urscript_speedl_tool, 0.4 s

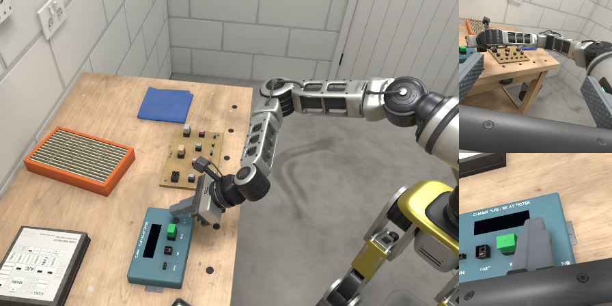R -94 749 545, -80 59 8, 10 0 100, 0. L 431 477 310, -66 7 75, 74 -13 66, 110. Camera 1714, 3 71 70, 100 -4 0

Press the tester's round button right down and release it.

speedl(in_tool([-0.051, 0.012, 0.038, 0.00, 0.00, 0.00]), a=5) # right
rq_move(255) # right
speedl(in_tool([0.000, 0.000, 0.000, 0.00, 0.00, 0.00]), a=5) # left
rq_move(0) # left
